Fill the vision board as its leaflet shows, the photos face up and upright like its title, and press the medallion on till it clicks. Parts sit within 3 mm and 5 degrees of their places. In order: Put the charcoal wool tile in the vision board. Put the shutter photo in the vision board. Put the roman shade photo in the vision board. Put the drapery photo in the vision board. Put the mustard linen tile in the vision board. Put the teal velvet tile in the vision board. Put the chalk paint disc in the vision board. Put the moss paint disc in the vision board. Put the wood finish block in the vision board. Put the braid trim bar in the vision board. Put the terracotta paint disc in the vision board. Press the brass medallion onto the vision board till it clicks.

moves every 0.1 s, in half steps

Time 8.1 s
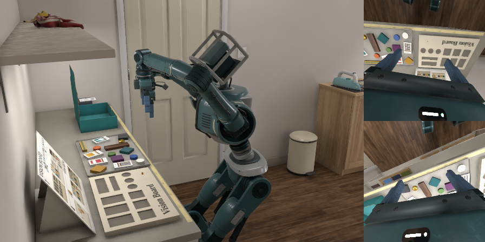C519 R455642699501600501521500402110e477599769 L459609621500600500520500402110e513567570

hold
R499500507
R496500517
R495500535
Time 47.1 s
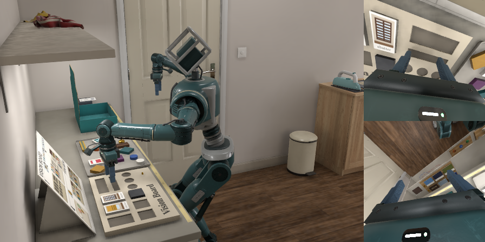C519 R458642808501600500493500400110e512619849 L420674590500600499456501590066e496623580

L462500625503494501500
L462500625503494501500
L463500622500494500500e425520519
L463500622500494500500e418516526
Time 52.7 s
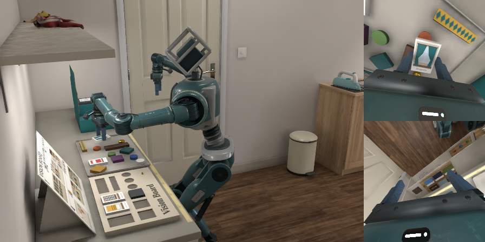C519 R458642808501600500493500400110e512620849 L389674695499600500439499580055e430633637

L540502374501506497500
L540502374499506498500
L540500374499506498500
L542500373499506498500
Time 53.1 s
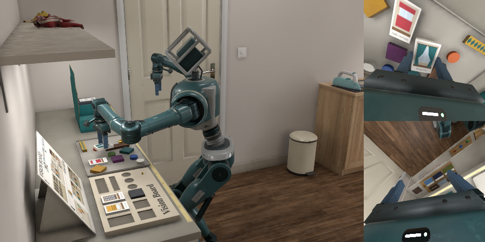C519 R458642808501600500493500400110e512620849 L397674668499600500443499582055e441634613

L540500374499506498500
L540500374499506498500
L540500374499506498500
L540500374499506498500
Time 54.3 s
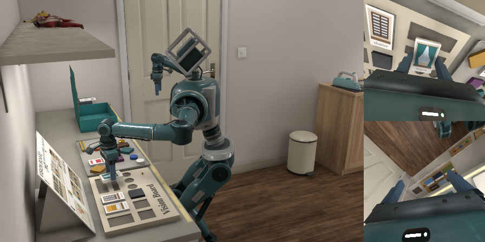C519 R458642808501600500493500400110e512620849 L422674586500600500455500589055e496623580

L540500374500506500500
L541500376498506501500
L539500377497506499500
L538498375497506499500
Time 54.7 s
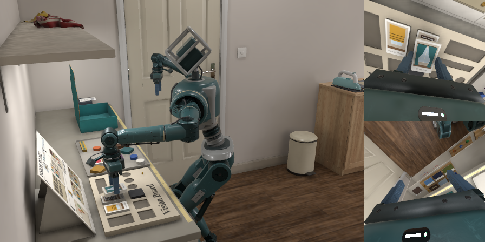C519 R458642808501600500493500400110e512620849 L431674558500600500459500591055e503620580

L539500377498506501500
L537500384498506501500
L531500395497506499500
L526502413499506498500
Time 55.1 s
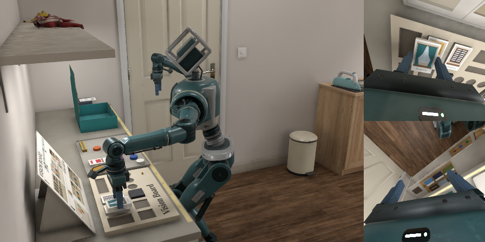C519 R458642808501600500493500400110e512620849 L438674534500600500463500593055e499621580

L519506433
L512508456
L504508474497502499500
L500508489
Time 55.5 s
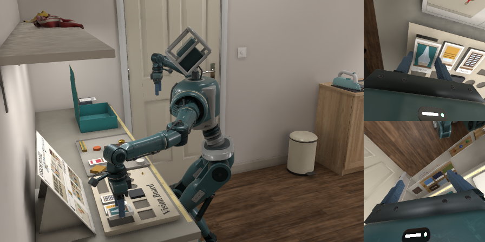C519 R458642808501600500493500400110e512620849 L441675525500600500464500593055e492624580

L501508497
L500508500
L498506501
L498506501
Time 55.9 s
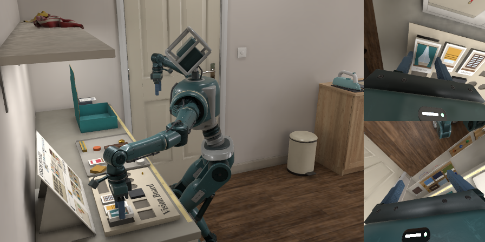C519 R458642808501600500493500400110e512620849 L441677525500600500464500593055e492625580

hold
hold
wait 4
L500512500
L498524501501500502500
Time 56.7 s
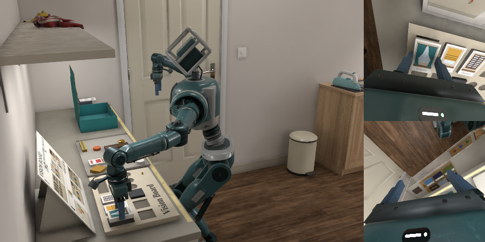C519 R458642808501600500493500400110e512620849 L441678525500600500464500593055e492625580

L500524500
L500516500
L500512500
L500510500
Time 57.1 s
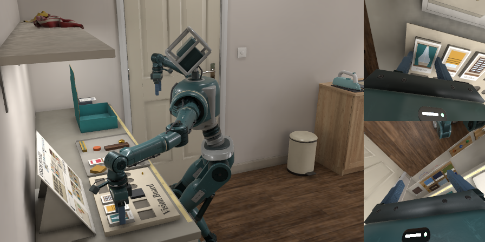C519 R458642808501600500493500400110e512620849 L441682525500600500464500593055e492625580

hold
hold
hold
L500500500500500500510
L500500500500500500506
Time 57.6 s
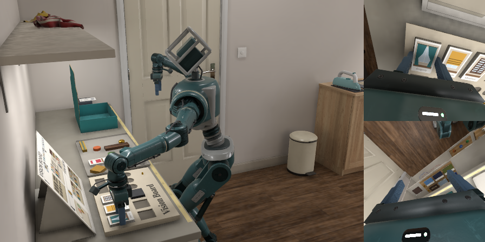C519 R458642808501600500493500400110e512620849 L441683525499600500464500593058e492625580

hold
hold
L500496500
L500488500
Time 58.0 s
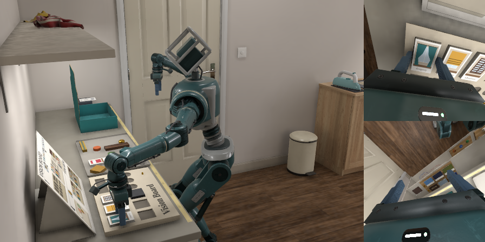C519 R458642808501600500493500400110e512620849 L441683525499600500464500593061e492625580

L497478503
L496470510500498500500
L488468527500492500504
L478474551500488500500
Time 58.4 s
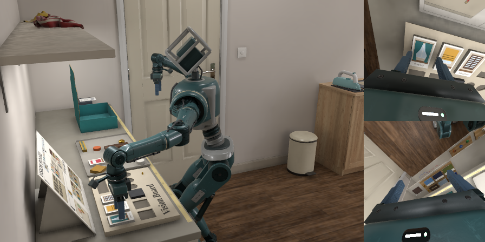C519 R458642808501600500493500400110e512620849 L440677528500600500462500592064e494624580

L466484578500482500500
L458494601500476500500
L452500612502474499500
L452502616502474499500
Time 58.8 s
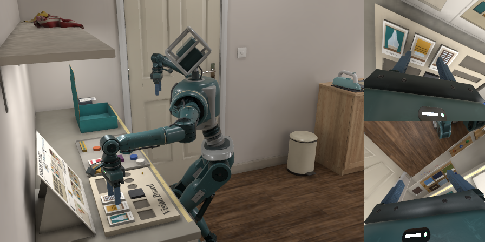C519 R458642808501600500493500400110e512620849 L431675548500600499448501585065e500621580

L450502617502474499500
L450502617503472501500
L450502617501472502500
L450502617500474500500
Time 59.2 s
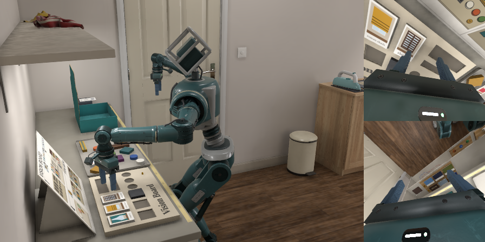C519 R458642808501600500493500400110e512620849 L421675573500600499431500573065e496623580

L450500617502474499500
L450502617502472499500
L450502617502472499500e431526516
L449502615500474500500
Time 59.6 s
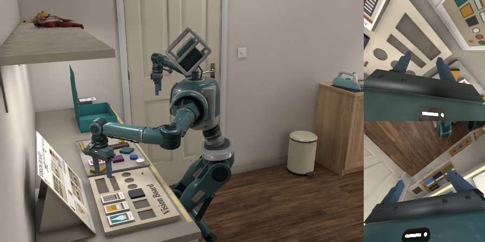C519 R458642808501600500493500400110e512620849 L410675599501600500418501557065e483629583

L452502612500474500500
L457506603500476500500
L464506589500478500500
L470506572501482502500
